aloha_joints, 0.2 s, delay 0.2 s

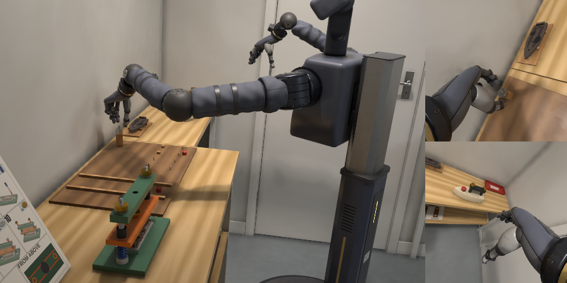R joints 89 65 -61 107 -106 88 -142, 539 -325 279, 0 0 -100, 100 1 0, 96, tips 15 -12 123, 21 106 124, 4 106 125, -13 107 122, -28 104 102. L joints 76 52 -70 74 68 -60 18, 683 362 110, 0 0 -100, -100 8 0, 42, tips 15 -18 125, 24 -76 126, 6 -75 125, -10 -40 66, -22 -39 59. Torso joints 674. Base. Camera -587 1397 621, 59 -74 -33, -77 -64 6
[1.320, 0.908, -1.219, 1.299, 1.190, -1.052, 0.318, 0.44, 0.015, -0.018, 0.125, 0.024, -0.076, 0.126, 0.006, -0.075, 0.125, -0.010, -0.040, 0.066, -0.022, -0.039, 0.059, 1.558, 1.142, -1.068, 1.876, -1.844, 1.543, -2.477, 1.00, 0.015, -0.012, 0.123, 0.021, 0.106, 0.124, 0.004, 0.106, 0.125, -0.013, 0.107, 0.122, -0.028, 0.104, 0.102, 0.674, 0.000, 0.000, 0.000]

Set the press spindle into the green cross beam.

[1.277, 0.889, -1.222, 1.262, 1.176, -1.002, 0.307, 0.44, 0.015, -0.018, 0.125, 0.023, -0.075, 0.126, 0.006, -0.075, 0.125, -0.010, -0.040, 0.066, -0.021, -0.039, 0.059, 1.558, 1.142, -1.068, 1.877, -1.844, 1.544, -2.477, 1.00, 0.015, -0.012, 0.123, 0.021, 0.106, 0.124, 0.004, 0.106, 0.125, -0.013, 0.107, 0.122, -0.028, 0.104, 0.102, 0.674, 0.000, 0.000, 0.000]
